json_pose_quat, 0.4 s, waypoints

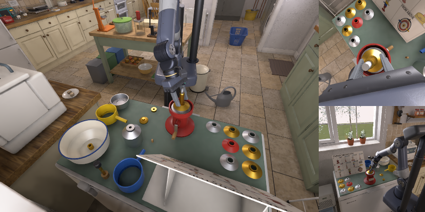R 484 76 195, 25 35 -90, 82 -57 0, 47. Base. Camera 991 58 645, -71 -12 -69, -12 99 -5
{"arm": {"position": [0.484, 0.076, 0.195], "rotation": [0.102, -0.864, -0.451, -0.198], "gripper": 0.047}, "base": [0.000, 0.000, 0.000]}

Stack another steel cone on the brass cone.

{"arm": {"position": [0.484, 0.083, 0.285], "rotation": [0.102, -0.864, -0.452, -0.197]}}
